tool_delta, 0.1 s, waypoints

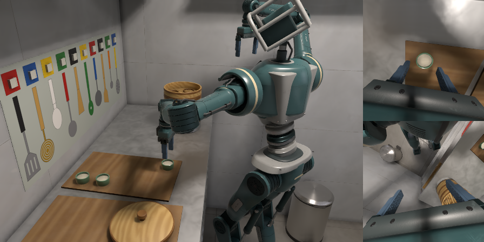R 315 261 1378, 0 100 0, -80 0 -60, 110. L -55 624 1053, 0 100 0, -29 0 -96, 68. Base. Camera 711, 0 41 91, 100 -1 0

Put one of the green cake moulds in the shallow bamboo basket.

R500500501 L499504540 B500500500
